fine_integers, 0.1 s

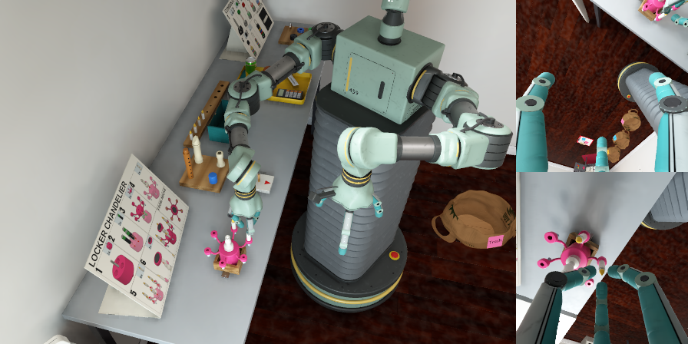R 606 -36 160, 0 0 -100, -49 87 0, 21, tips 0 -19 147, 16 9 147, -16 9 146. L 555 260 402, 0 0 -100, 0 -100 0, 142, tips 0 82 147, 71 -41 147, -71 -41 147. Base. Camera 1138 567 1236, -48 -50 -72, -70 71 -2
60620,-3597,16029,-7938,30368,49,2069,0,-1854,14688,1583,940,14691,-1583,875,14632,55545,26002,40177,31401,1,-27,14210,0,8201,14657,7110,-4103,14653,-7109,-4104,14653,0,0,0

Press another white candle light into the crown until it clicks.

58470,-7866,19501,-7938,30404,59,2911,0,-2307,14677,2000,1146,14699,-1898,1073,14632,55548,25979,40171,31408,4,-30,14210,0,8202,14656,7110,-4103,14653,-7110,-4104,14653,-3,17,3
